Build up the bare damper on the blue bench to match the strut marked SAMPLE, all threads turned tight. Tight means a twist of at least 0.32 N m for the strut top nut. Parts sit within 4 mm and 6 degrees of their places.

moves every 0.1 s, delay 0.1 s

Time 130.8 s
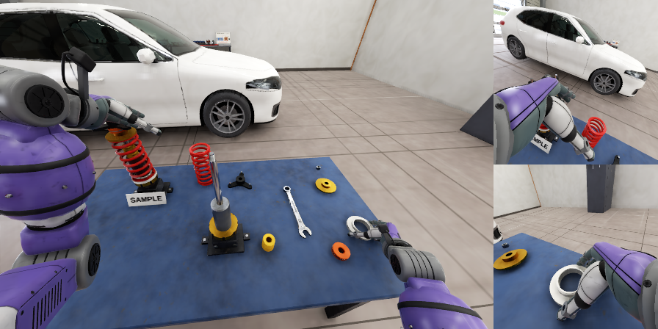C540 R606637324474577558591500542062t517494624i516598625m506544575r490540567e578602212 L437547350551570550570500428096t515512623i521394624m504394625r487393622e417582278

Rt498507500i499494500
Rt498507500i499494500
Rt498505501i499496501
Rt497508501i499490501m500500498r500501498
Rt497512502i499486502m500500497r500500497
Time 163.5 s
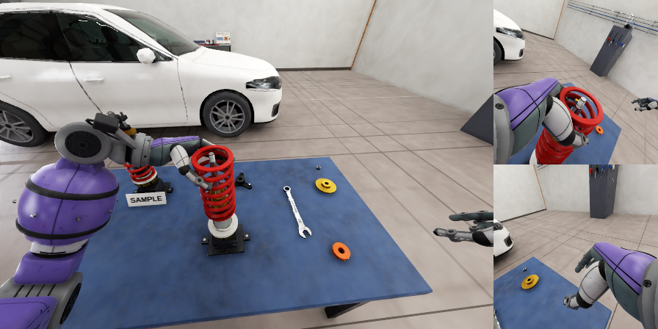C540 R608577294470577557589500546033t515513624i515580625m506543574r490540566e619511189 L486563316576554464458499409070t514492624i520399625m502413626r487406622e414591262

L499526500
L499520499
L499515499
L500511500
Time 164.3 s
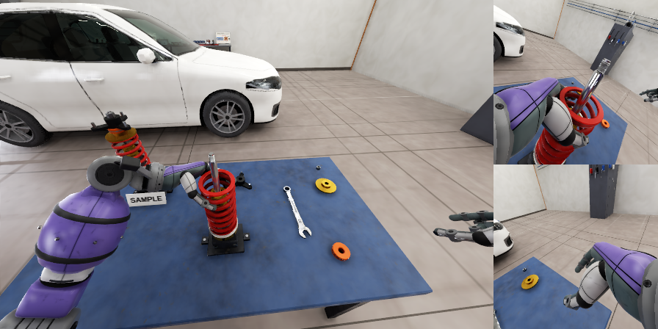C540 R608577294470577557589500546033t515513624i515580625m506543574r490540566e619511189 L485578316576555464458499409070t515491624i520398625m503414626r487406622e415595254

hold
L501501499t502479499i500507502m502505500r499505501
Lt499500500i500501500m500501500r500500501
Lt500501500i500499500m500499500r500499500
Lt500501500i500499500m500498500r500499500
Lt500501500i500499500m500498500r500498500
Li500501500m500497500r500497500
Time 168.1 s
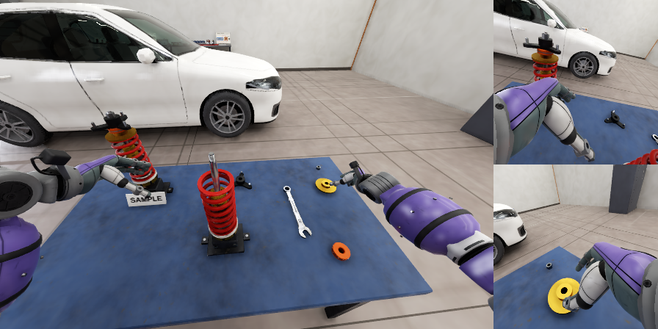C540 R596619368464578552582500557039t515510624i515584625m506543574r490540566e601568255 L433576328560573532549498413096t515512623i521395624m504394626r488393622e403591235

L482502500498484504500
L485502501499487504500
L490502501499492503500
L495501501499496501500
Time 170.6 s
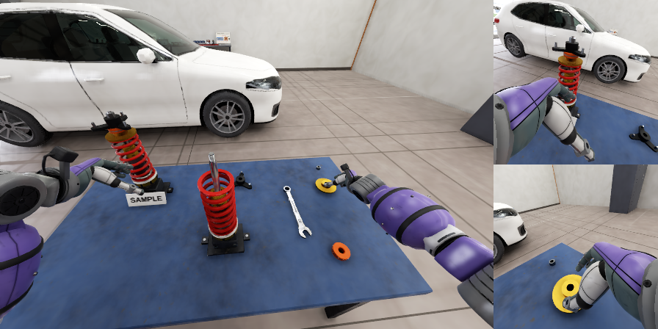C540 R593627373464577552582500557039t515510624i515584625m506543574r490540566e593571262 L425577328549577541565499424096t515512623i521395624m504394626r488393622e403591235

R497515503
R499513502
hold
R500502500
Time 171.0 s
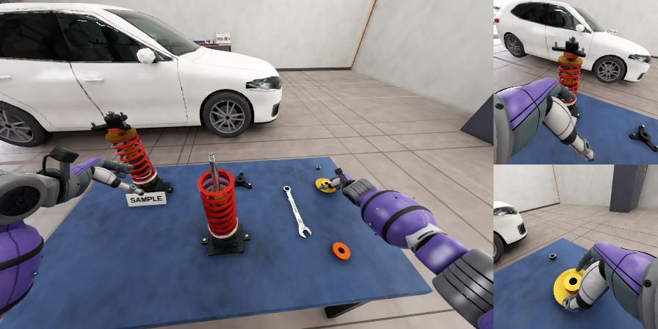C540 R592633374464577552582500557039t515509624i515584625m506543574r490540566e589572264 L425577328549577541565499424096t515512623i521395624m504394626r488393622e403591235

hold
Rt500504500i500497500
Rt500506500i500494500
Rt500501500
Ri499495500
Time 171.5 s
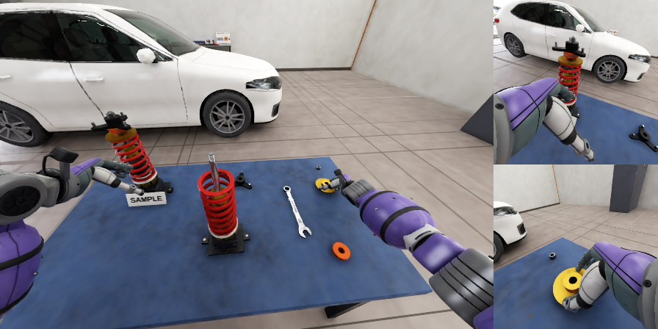C540 R592633374464578552582500557035t515511624i515580625m506543574r490540566e589572264 L425577328549577541565499424096t515512623i521395624m504394626r488393622e403591235

Ri499495500
R500501500
Ri500495500
Ri500495500
Rt500501500i500499500
Rt501511499i501491498m500500499r500500499
Rt501522497i502481496m500500497r500500497
Rt502528495i503475493
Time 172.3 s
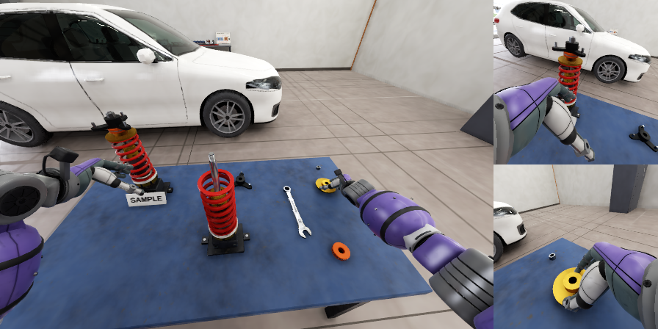C540 R592633374464577552582500557034t515511624i515575625m507543574r490540565e589572264 L425577328549577541565499424096t515512623i521395624m504394626r488393622e403591235

Rm500500497r500500497
Rt502529495i503474493m500500497r500500497
Rm500500497
Rm500500497r500500497
hold
Rm500500497r500501497
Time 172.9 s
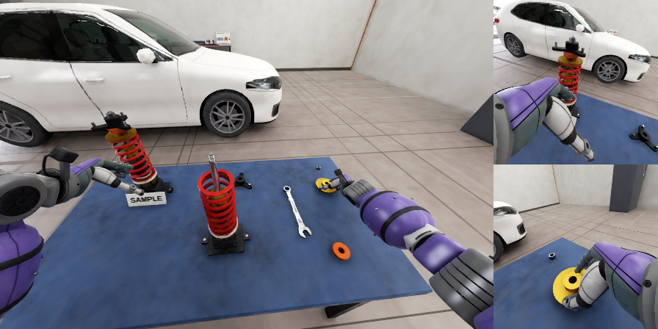C540 R592633374464577552582500557033t515511625i515574625m507543567r490540559e589572264 L425577328549577541565499424096t515512623i521395624m504394626r488393622e403591235

hold
Rm500500497r500501498
hold
Rm500501498r500501499
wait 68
R499499501497500497500
R499498501494499495500
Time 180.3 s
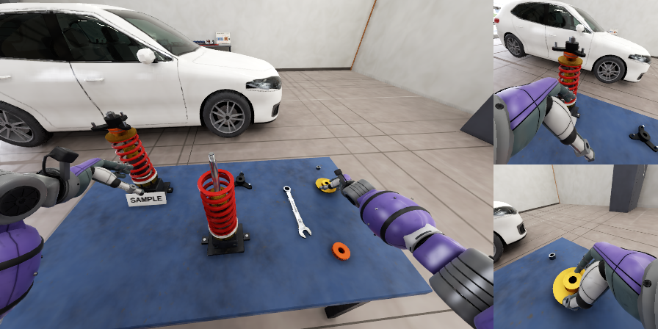C540 R592633374464578552582500557033t515511625i515574625m507544563r490542556e589572264 L425577328549577541565499424096t515512623i521395624m504394626r488393622e403591235

hold
R501499501498500499500i503476494m500501499r500501499
hold
hold
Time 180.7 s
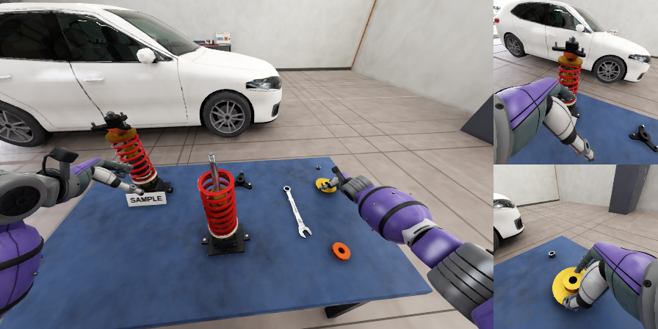C540 R592633374467582547582500557034t515511625i516574625m507545563r490543556e588571266 L425577328549577541565499424096t515512623i521395624m504394626r488393622e403591235

hold
hold
Rt503525496i502479495
Rt501511499i500491498
R500499500t500499500i500501500
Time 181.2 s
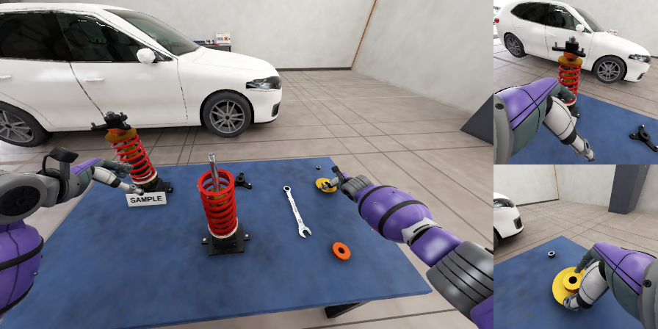C540 R592633374467582547582500557034t514511625i516574625m507545562r490543556e588571266 L425577328549577541565499424096t515512623i521395624m504394626r488393622e403591235

hold
Rt500498500i500502500
Rt500497500i500503500
Rt500495500i500505500m500500501r500500501
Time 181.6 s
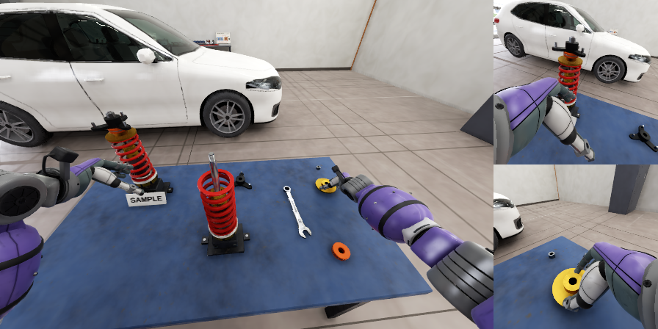C540 R592632374467582547582500557037t514509625i516576625m507545562r490543556e588570266 L425577328549577541565499424096t515512623i521395624m504394626r488393622e403591235

Rt501498500i500507500m500499505r500498505
Rt501500500i500506500m500498507r500499505
Rt501502500m500498507r500499505
Rt500502500m500500506r500499505
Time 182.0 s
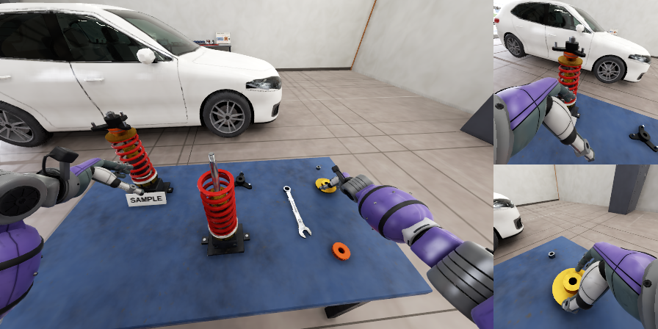C540 R592632374467582547582500557041t515507625i516583625m507543569r490542561e588570266 L425577328549577541565499424096t515512623i521395624m504394626r488393622e403591235

Rt500502500m500500505
Ri500498500r500499504
Rt500504500i499494500
Rt500504500
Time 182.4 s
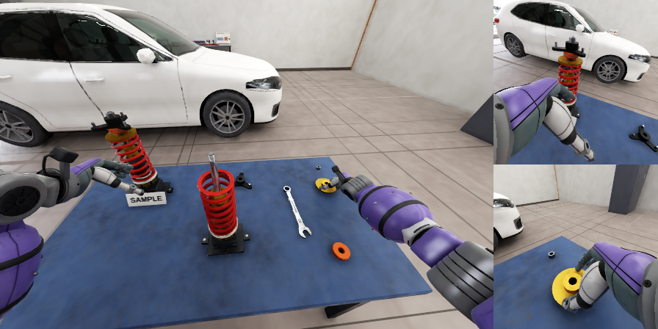C540 R592632374467582547582500557038t515509625i515581625m506543574r490540566e588570266 L425577328549577541565499424096t515512623i521395624m504394626r488393622e403591235

Rt500504500i500495500
Rt500504500i500495500
hold
Rt500504500i500496500
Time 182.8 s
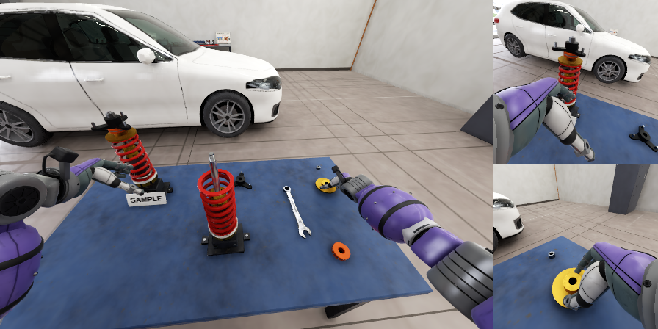C540 R592632374467582547582500557030t515514625i515575625m506543574r490540566e588570266 L425577328549577541565499424096t515512623i521395624m504394626r488393622e403591235

Rt500504500i500496500
Rt500504500i500501500
Rt500505500
Rt500505500i500502500
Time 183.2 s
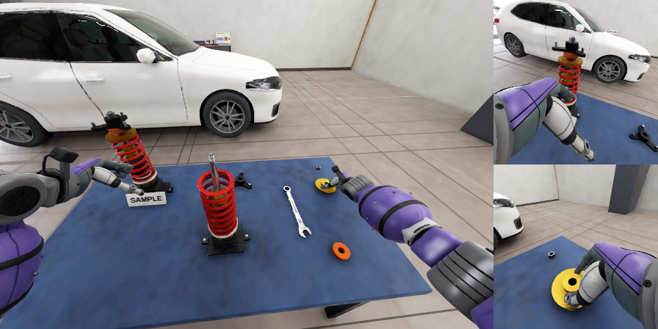C540 R592632374467582547582500557025t515519625i515575625m507543574r490540566e588570266 L425577328549577541565499424096t515512623i521395624m504394626r488393622e403591235

Rt500505500
Rt500505500
Rt500504499i500496500
Rt501511497i502487498m500500498r500500498
Rt502520494i503478495m500500497r500500497
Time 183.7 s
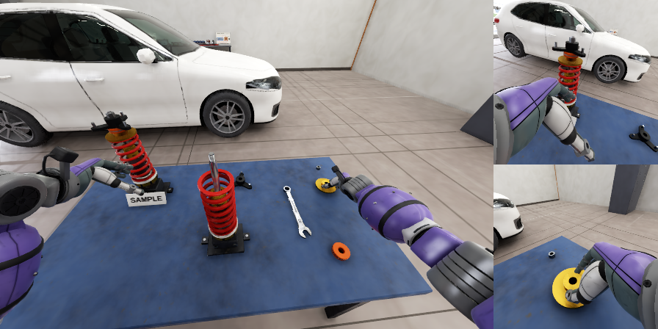C540 R592632374467582547582500557020t515524624i515574625m507543573r490540566e588570266 L425577328549577541565499424096t515512623i521395624m504394626r488393622e403591235

Rt502524492i503476493m500500497
Rt502525493i503475493m500500497r500500497
Rm500500497r500500497
Rm500500497
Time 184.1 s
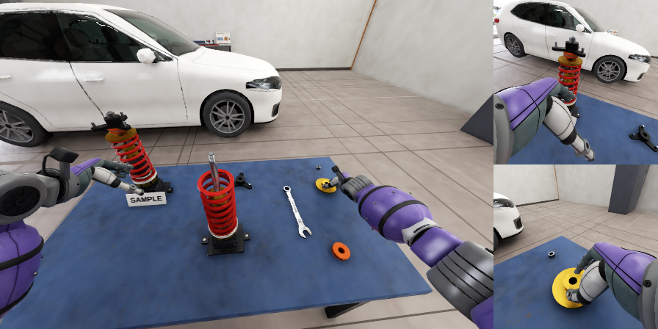C540 R592633374467582547582500557018t515525624i516573625m507543569r490541562e588571266 L425577328549577541565499424096t515512623i521395624m504394626r488393622e403591235

Rm500500497r500501497
hold
Rm500500497r500501497
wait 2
Rt503524493m500501498r500501498
hold
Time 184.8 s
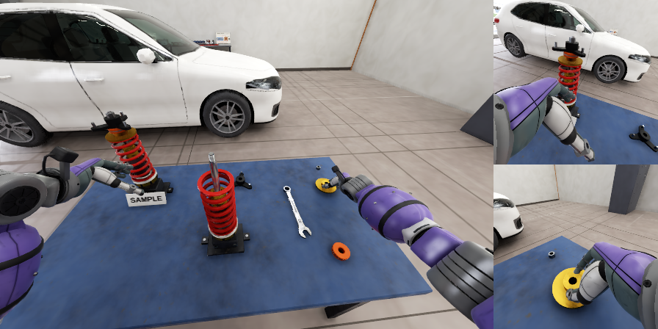C540 R592632374467582547582500557018t515525624i516573625m507544563r490543556e588570266 L425577328549577541565499424096t515512623i521395624m504394626r488393622e403591235

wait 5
Rt504524493
hold
hold
hold
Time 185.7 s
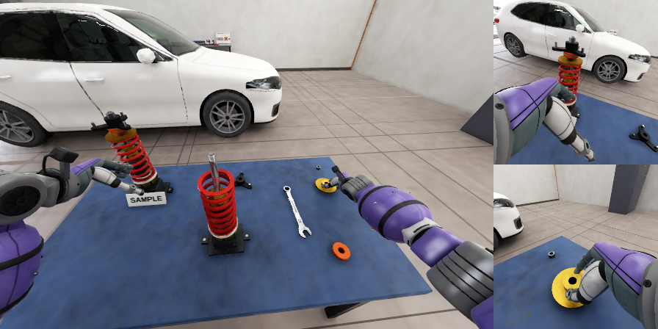C540 R592633374467582547582500557018t516525624i516573625m507544563r490543556e588570266 L425577328549577541565499424096t515512623i521395624m504394626r488393622e403591235

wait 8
R500488500
R499475499
R496467497500499500500
R491466493500497500500e521488490
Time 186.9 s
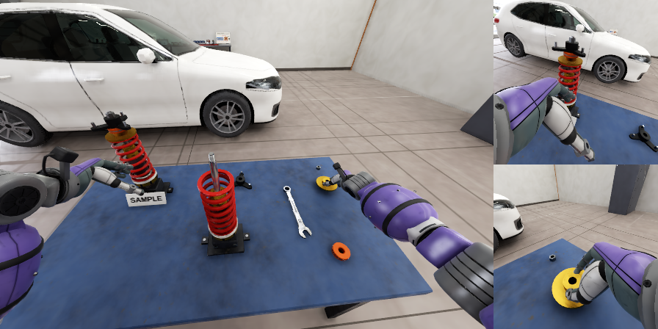C540 R592626374467582547582500557018t516525624i516573625m507544563r490543556e593568264 L425577328549577541565499424096t515512623i521395624m504394626r488393622e403591235

R482464487500494500500e523488486
R473464481500492500500e523489484
R467466477500490500500e521490483
R465466476500489501500e518489486
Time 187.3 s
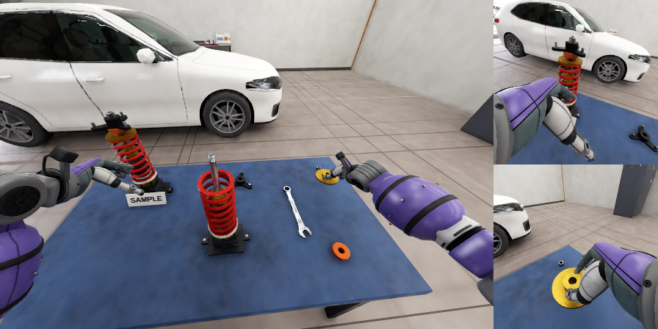C540 R583611368464582544577499564018t516525624i516573625m507544563r490543556e602564257 L425577328549577541565499424096t515512623i521395624m504394626r488393622e403591235

R465466476500489501500e515489489
R465466476499490500500e512488492
R465466476499490500500e510488495
R464465477500489501500e508488497
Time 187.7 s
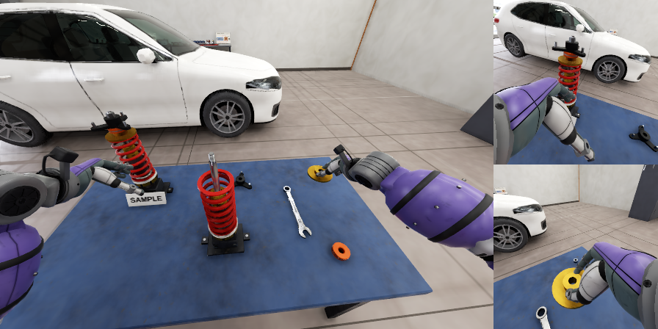C540 R567596357458582538567499575018t516525624i516573625m507544563r490543556e608559253 L425577328549577541565499424096t515512623i521395624m504394626r488393622e403591235

R464466476500489501500
R465465476500489500500
R465466476499489500500
R465467477499489500500
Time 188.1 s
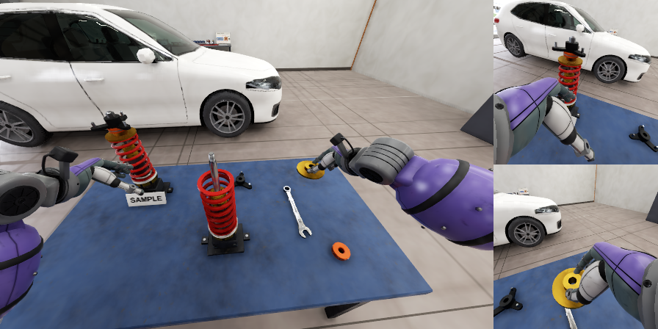C540 R552581347452582532554499584018t516525624i516573625m507544563r490543556e610554253 L425577328549577541565499424096t515512623i521395624m504394626r488393622e403591235

R464465477500489500500
R464465477500489501500e497485511
R464466476499489501500e496484513
R465466476499490500500e494484515
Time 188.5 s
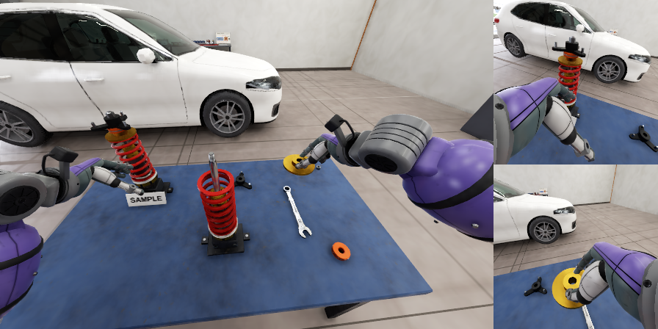C540 R537567337448582524541500591018t516525624i516573625m507544563r490543556e609549258 L425577328549577541565499424096t515512623i521395624m504394626r488393622e403591235

R465466477500490500500
R465465477500489500500
R464466476499489500500
R465466477500490500500
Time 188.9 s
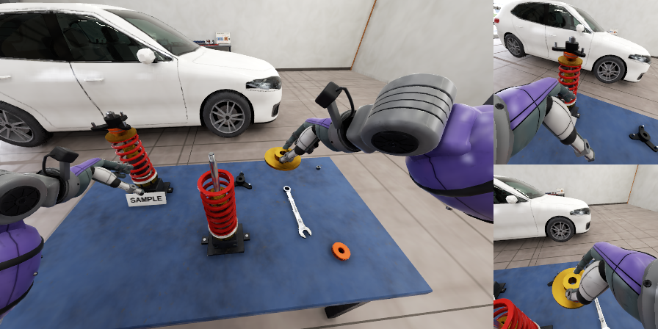C540 R521552326445582515526500597018t516525624i516573625m507544563r490543556e604542266 L425577328549577541565499424096t515512623i521395624m504394626r488393622e403591235

R466467478500490500500
R468469479500490501500
R476476484499493501500
R484483489500495500500
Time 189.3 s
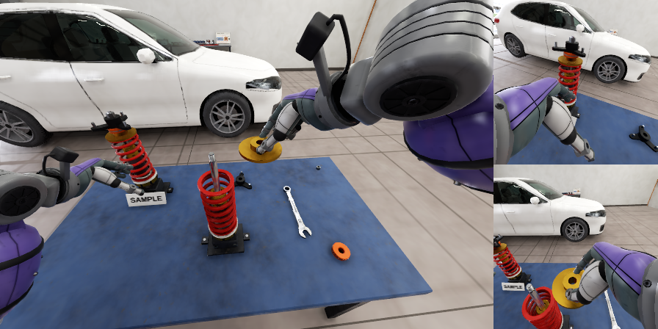C540 R507539317443582507512500599018t516525624i516573625m507544563r490543556e596535274 L425577328549577541565499424096t515512623i521395624m504394626r488393622e403591235

R491491494
hold
Rt504524493
hold
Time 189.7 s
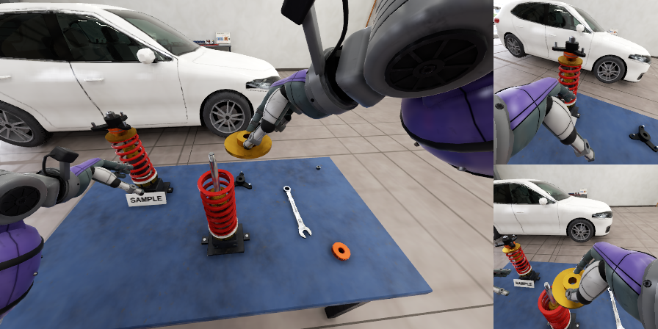C540 R504536314443582506509500600018t516525624i516573625m507544563r490543556e594534275 L425577328549577541565499424096t515512623i521395624m504394626r488393622e403591235

hold
hold
R490499501e494495505
R478499502
